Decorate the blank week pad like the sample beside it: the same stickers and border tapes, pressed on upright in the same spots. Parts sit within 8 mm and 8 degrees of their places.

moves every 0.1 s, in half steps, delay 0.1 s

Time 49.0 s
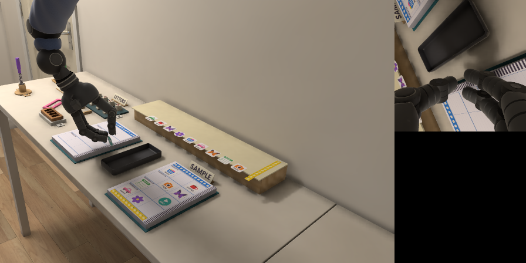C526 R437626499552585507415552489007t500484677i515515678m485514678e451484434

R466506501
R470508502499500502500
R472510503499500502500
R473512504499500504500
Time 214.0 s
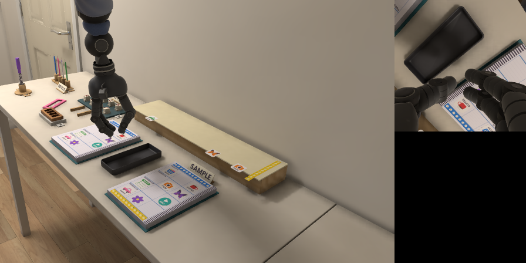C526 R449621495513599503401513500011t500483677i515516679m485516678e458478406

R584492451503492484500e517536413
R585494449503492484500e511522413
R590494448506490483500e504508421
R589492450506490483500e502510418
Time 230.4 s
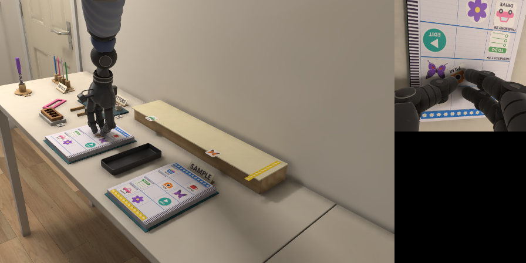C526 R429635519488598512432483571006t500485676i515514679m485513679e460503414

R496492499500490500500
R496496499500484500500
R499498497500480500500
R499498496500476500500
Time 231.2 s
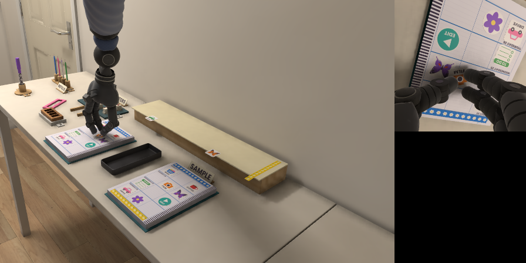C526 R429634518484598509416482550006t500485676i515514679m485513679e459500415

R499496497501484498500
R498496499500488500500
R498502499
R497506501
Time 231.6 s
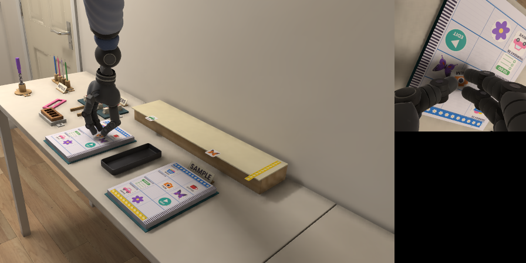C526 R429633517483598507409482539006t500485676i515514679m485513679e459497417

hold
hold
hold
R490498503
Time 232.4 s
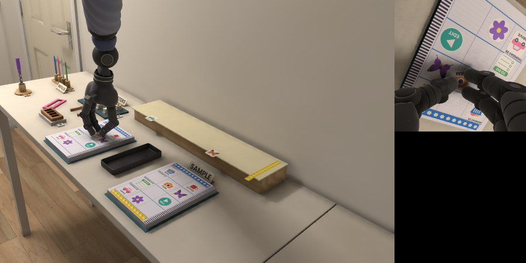C526 R427635518484599506410483539006t500485676i515514679m485513678e458498419

R496498501500510500500
R496498501
hold
hold
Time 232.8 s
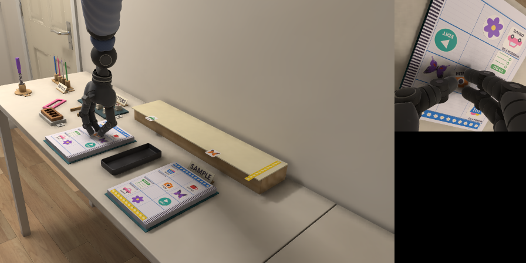C526 R426635518484599507412483544006t500485676i515514679m485513679e459499418

hold
R497498501500504500500
R496498501500508500500t500499501
R494498500500512500500
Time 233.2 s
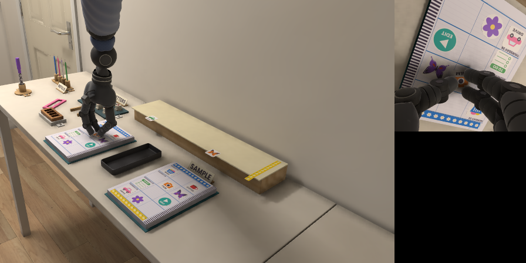C526 R426635519485599508413483546006t500485676i515514679m485513678e459499418

R494498500500516500500
R492498499500520500500
R491498501500524500500
R493500502500524500500e502506494
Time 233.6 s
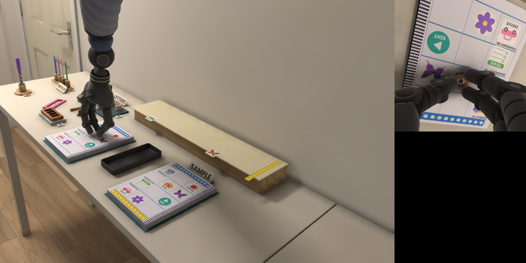C526 R425635519486599510420483557007t500484677i515514679m485513678e459501416

R493500502500524500500
R493498502500522500500t500499500
R493498502500518500500
R493500502500514500500
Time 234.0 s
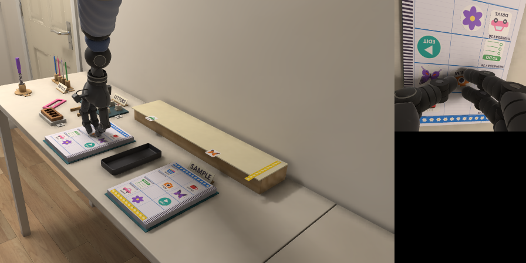C526 R424635519488599512431483570007t500484677i515514679m485513678e460502415

R495498502500510500500
hold
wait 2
R496496499
R494496494
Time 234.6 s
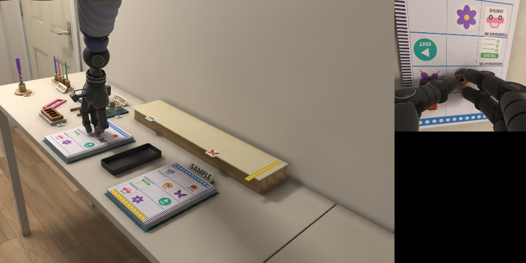C526 R424635519489599513435483574007t500484677i515514679m485513679e460503414

R492496491
R493498496t500501500
hold
R493500502
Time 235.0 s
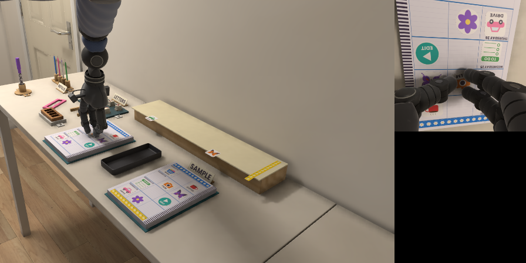C526 R423634518489599513435483574007t500484677i515514679m485513678e460503413

R491498501
R491498501
R493498502
R493498502
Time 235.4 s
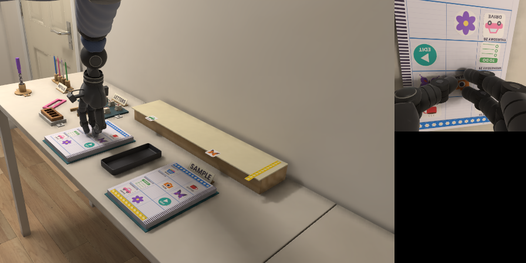C526 R422635518489599513435483574006t500485677i515514679m485513679e460503414

R493498502
hold
R496498501
Rt500499500
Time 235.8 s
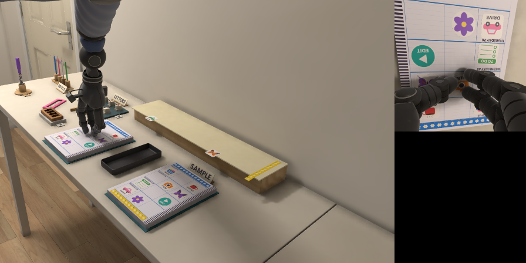C526 R421635518488599513435483574006t500485677i515514679m485513678e460504414

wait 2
R498494499
R498492499499500497500
R494494504491498495500
R488496511484498492500
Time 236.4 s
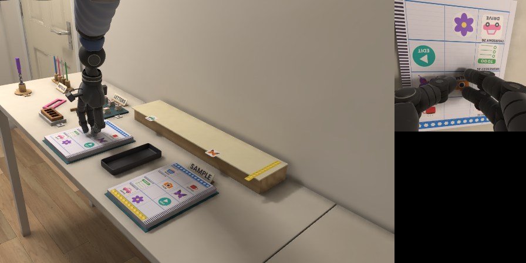C526 R421634518489599512435484574007t500484677i515514679m485513678e460503414

R485496514482498490500
R487498514481498487500
R486500516477498488500
R485502518473498487500
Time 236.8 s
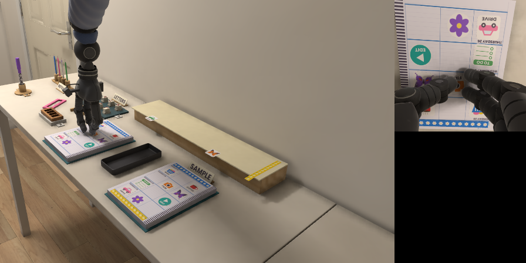C526 R419634521497600498433500574007t500484677i515514679m485513678e455500430

R487502513480498489500e462488582
R494502506492498493500
hold
R499500497m500501500
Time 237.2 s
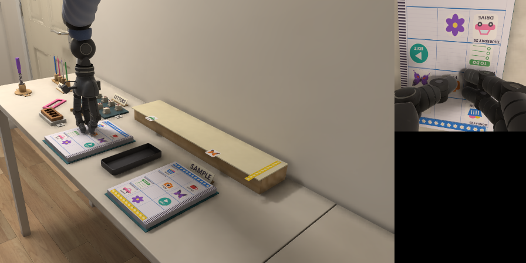C526 R418635523503599486433512573007t500484677i515514679m485513678e448497446

R496500499498500499500
hold
hold
R497498501m500502500
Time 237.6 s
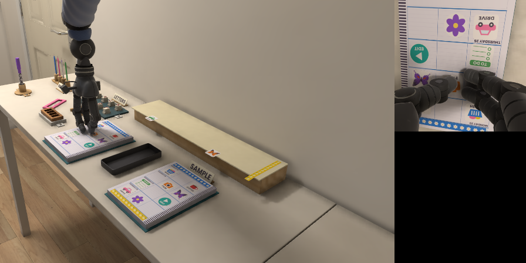C526 R417635523503599486432513573007t500484677i515514679m485513678e447497447

R498498499
R501498496m500503501
R502498494
R504498495
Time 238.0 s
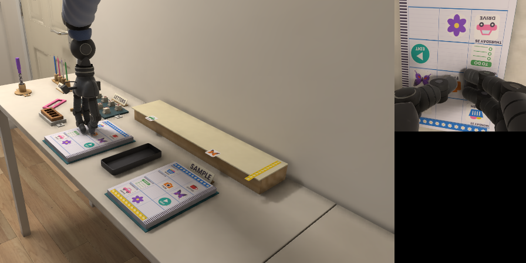C526 R418635522503599486432513573008t500484677i515514679m485515678e448497446

R504498495
R504498495
R501500496
Rm500499500
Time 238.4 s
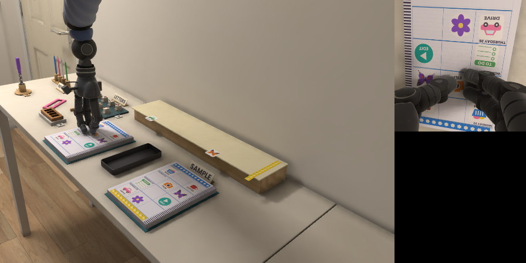C526 R419634521503599486432513573008t500484677i515514679m485515678e448497445

hold
hold
hold
R498498499
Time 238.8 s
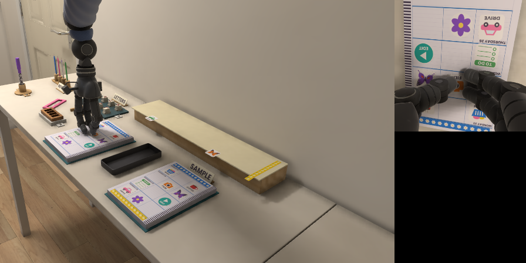C526 R419635521503599486432513573008t500484677i515514679m485514678e448497445

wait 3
R498498499
hold
R501498498
R501498498
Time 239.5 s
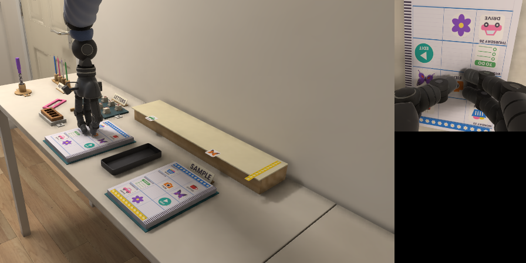C526 R419634521503599486432513573008t500484677i515514679m485514678e448497444

R501498498
hold
hold
hold
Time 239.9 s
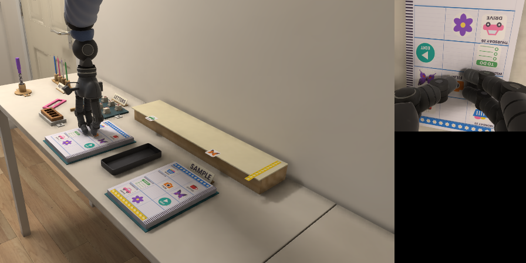C526 R420634520503599486432513573008t500484677i515514679m485514678e449497444

R495496502
R494494504
R494492504
R495492502502500501500
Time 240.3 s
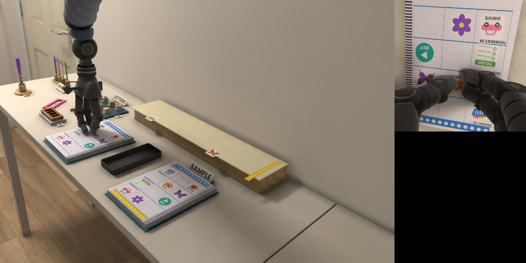C526 R420634521503599486432513573008t500484677i515514679m485514678e448497444

R498494506513502506500
R503496510523506512500
R503496503529504514500
R501496498528502512500
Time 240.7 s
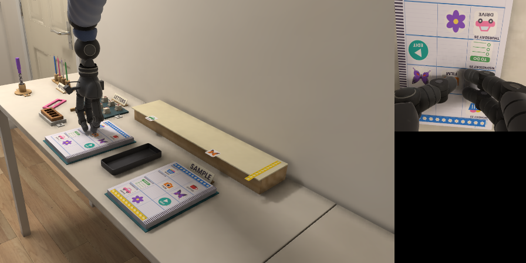C526 R420633522497600497434500575008t500484677i515514679m485514678e452498436

R499498497520502509500
R497502501511500506500e513516462
R497508501505500504500
R497514501
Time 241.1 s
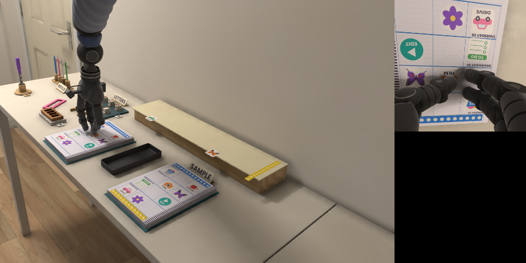C526 R420634522492599509434487574008t500484677i515514679m485514678e458502422

R498510499
hold
hold
hold
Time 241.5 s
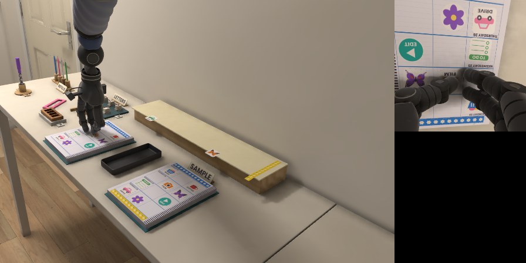C526 R420635522491599510435487575006t500486675i515514679m485514678e458503421

R494490504t500493502i500504500m500504500
R494474504501498498500t500489502i500506500m500506500
R512458489502494494500t500492501e505466480
R536448470503492491500t500497500e507454462
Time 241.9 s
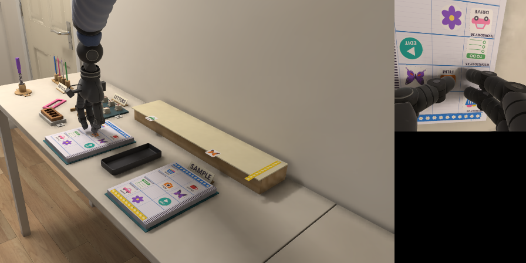C526 R420632523492599510434487574017t500478677i515518679m485518678e458502421

R558454454502490488500t500501499e511456443
R570466444503488486500m500501500e510464434
R578470440503488484500
R576476437503488484500
